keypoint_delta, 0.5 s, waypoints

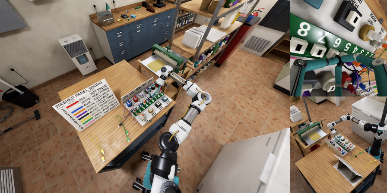R 67 832 563, -46 79 -41, -60 -61 -51, 9, tips 0 -6 199, 12 5 198, -12 6 199. Base. Head -71 56. Camera 902, 0 83 56, 100 0 0

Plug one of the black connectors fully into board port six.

R497502497496495498507507508t500502499i490498497m510497497 B500500500
